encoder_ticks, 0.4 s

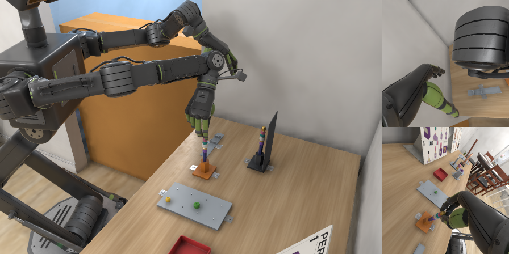R joints 102 -4 -110 40 -91 115 -41, 581 -110 936, 1 -2 -100, -21 -98 1, 0, tips 13 41 124, 24 60 126, 6 49 123, -10 43 56, -22 42 51. L joints 91 23 -61 82 56 -97 48, 597 108 1046, 0 0 -100, -100 0 0, 96, tips 15 12 123, 21 -106 124, 4 -106 125, -13 -107 122, -28 -104 102. Torso joints 324. Base. Camera 660 -936 1515, -12 82 -56, 99 14 -1
3212,2005,792,2503,1017,3361,1577,0,13,41,124,24,60,126,6,49,123,-10,43,56,-22,42,51,3088,2312,1357,2980,2682,945,2594,96,15,12,123,21,-106,124,4,-106,125,-13,-107,122,-28,-104,102,324,0,0,2048

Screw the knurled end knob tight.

3218,1964,711,2420,1107,3358,1591,0,19,56,118,21,45,120,7,52,125,-10,42,56,-21,41,52,3087,2313,1357,2981,2682,945,2594,96,15,12,123,21,-106,124,4,-106,125,-13,-107,122,-28,-104,102,324,0,0,2048
